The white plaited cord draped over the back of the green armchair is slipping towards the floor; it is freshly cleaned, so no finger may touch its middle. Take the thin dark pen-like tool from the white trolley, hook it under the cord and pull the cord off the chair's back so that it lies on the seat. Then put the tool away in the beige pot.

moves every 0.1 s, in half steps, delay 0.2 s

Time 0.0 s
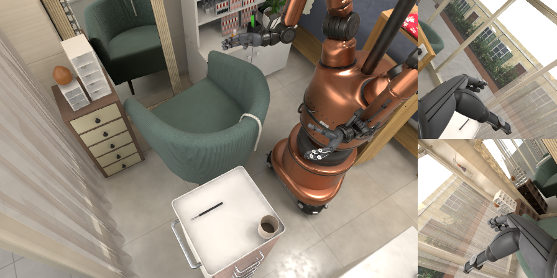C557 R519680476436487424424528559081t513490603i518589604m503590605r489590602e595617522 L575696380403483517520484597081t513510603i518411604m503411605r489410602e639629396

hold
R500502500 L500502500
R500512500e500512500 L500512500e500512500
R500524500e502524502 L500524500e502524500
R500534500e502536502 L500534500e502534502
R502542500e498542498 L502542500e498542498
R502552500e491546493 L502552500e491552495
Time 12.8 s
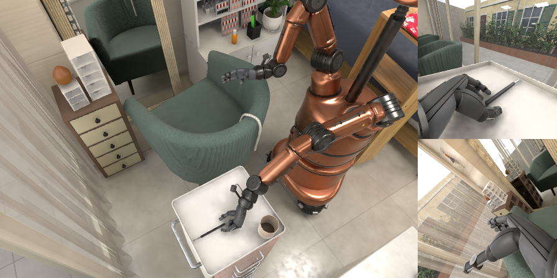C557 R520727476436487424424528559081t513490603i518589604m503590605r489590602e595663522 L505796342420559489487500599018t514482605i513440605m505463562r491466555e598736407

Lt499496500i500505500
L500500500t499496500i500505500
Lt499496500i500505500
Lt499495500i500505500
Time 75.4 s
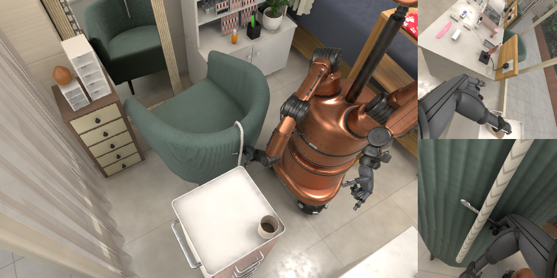C557 R537848451453588500481490598050t514475596i519538545m504537542r490536544e586741447 L609727343416520450451432554061t513511603i513411604m505464562r492466556e687659416

R502480502497498505500
R502490500
hold
R500500500
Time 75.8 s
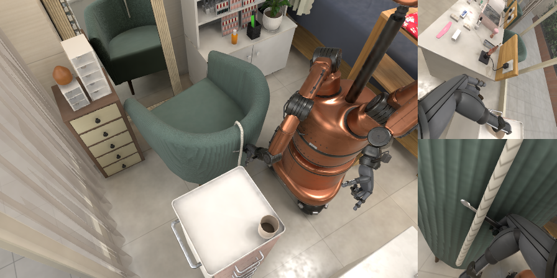C557 R537844451450587497480491598050t514475596i519538545m504537542r490536544e588737446 L609727343416520450451432554061t513511603i513411604m505464562r492466556e687659416

hold
R500496500
R502488500498500502500
R502476500497500505500
R502466500497498507500
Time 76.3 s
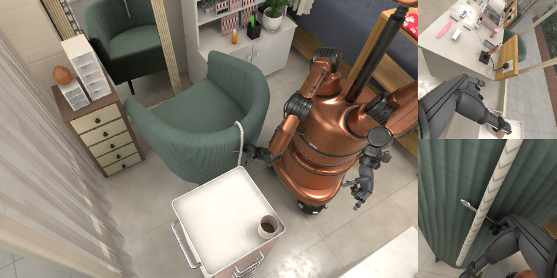C557 R537843451450586498480491598050t514475596i519538545m504537542r490536544e588737446 L609727343416520450451432554061t513511603i513411604m505464562r492466556e687659416

R502460502497498507500e519464491
R502462502497498505500e523464490
R502464500495498505500e515464495
R504468499493496505500e512466498
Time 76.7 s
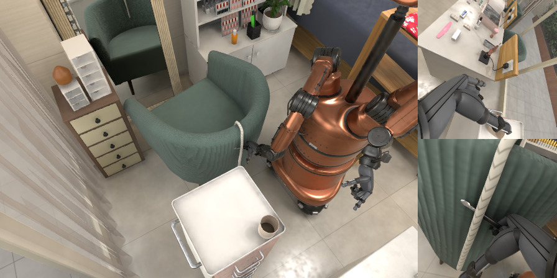C557 R538835451446584494479493598050t514475596i519538545m504537542r490536544e592729444 L609727343416520450451432554061t513511603i513411604m505464562r492466556e686659416

R504470499492496503500e519468495
R506472499494496503500e521472494
R506472501494496503500e518472497
R504474501494496503500e512474500
